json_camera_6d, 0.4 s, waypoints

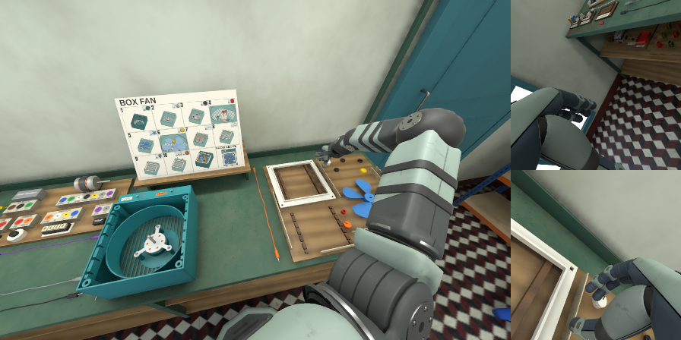R 313 -37 813, 0 70 72, 9 -72 69, 32, tips 13 17 105, 20 62 106, 5 62 105, -9 34 56. L -549 560 132, 0 70 72, 99 10 -9, 81, tips 13 10 103, 18 -89 104, 3 -89 105, -11 -90 102. Base. Head -31 46. Camera 655, 0 -70 -72
{"right": {"position": [0.313, -0.037, 0.813], "rotation": [-0.996, -0.063, 0.059, 0.087, -0.716, 0.693], "gripper": 0.032, "thumb": [0.013, 0.017, 0.105], "index": [0.020, 0.062, 0.106], "middle": [0.005, 0.062, 0.105], "ring": [-0.009, 0.034, 0.056]}, "left": {"position": [-0.549, 0.560, 0.132], "rotation": [0.135, -0.711, 0.690, 0.991, 0.097, -0.094], "gripper": 0.081, "thumb": [0.013, 0.010, 0.103], "index": [0.018, -0.089, 0.104], "middle": [0.003, -0.089, 0.105], "ring": [-0.011, -0.090, 0.102]}, "base": [0.000, 0.000, 0.000], "head": [-0.544, 0.797]}

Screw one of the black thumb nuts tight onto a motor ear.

{"right": {"position": [0.397, -0.056, 0.864], "rotation": [-0.949, -0.229, 0.216, 0.315, -0.686, 0.656], "gripper": 0.032, "thumb": [0.013, 0.017, 0.105], "index": [0.020, 0.062, 0.106], "middle": [0.005, 0.061, 0.105], "ring": [-0.009, 0.034, 0.056]}, "left": {"position": [-0.549, 0.560, 0.132], "rotation": [0.135, -0.711, 0.690, 0.991, 0.097, -0.094], "gripper": 0.081, "thumb": [0.013, 0.010, 0.103], "index": [0.018, -0.089, 0.104], "middle": [0.003, -0.089, 0.105], "ring": [-0.011, -0.090, 0.102]}, "base": [0.000, 0.000, 0.000], "head": [-0.544, 0.797]}
